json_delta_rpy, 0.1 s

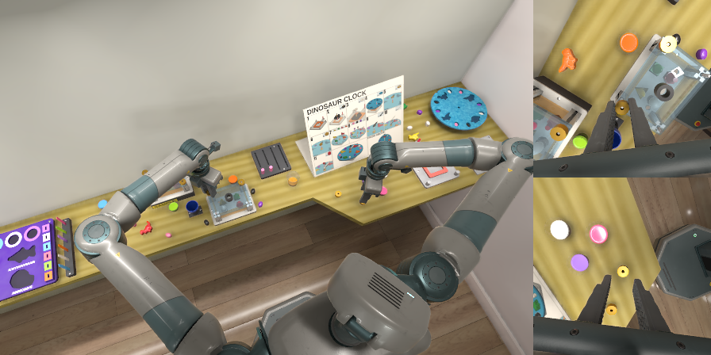R 409 -351 929, 0 0 -100, -81 58 0, 38. L 641 152 936, 0 0 -100, -78 -63 0, 23. Base. Camera 61 143 2041, 44 -16 -88, -40 -92 -3

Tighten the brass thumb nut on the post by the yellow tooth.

{"left": {"rotation": {"roll": 0.0, "pitch": 0.0, "yaw": 11.6}, "grip": 0.30}}
